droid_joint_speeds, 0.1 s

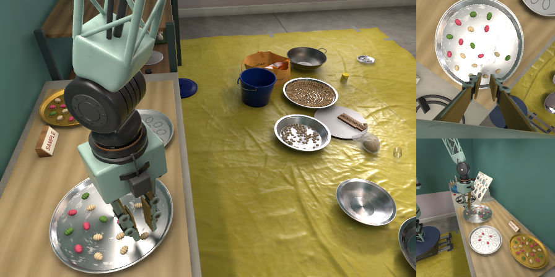R joints -65 45 114 0 21 35, 329 638 68, 0 0 -100, 51 -86 0, 28. Torso joints 147. Camera -53 538 658, 73 -8 -68, -11 -99 0

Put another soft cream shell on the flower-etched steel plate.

[0.00, 0.11, 0.00, -0.02, -0.12, 0.07, 0.84, 0.000]
